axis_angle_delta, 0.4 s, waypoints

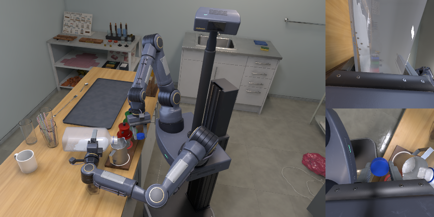R 311 0 176, 0 26 -97, 100 -1 0, 43. L 531 -70 160, -28 -96 0, -7 2 100, 89. Base. Camera 600 871 992, -35 -75 -57, -92 38 6

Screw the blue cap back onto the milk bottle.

right position: 0.0 0.0 0.0; rotation: -0.03 -0.49 0.87 0.5; gripper: 3.8
left position: 0.0 0.0 -0.1; rotation: 0.32 0.95 0.00 1.0; gripper: 8.6
base: 0.0 0.0 0.0
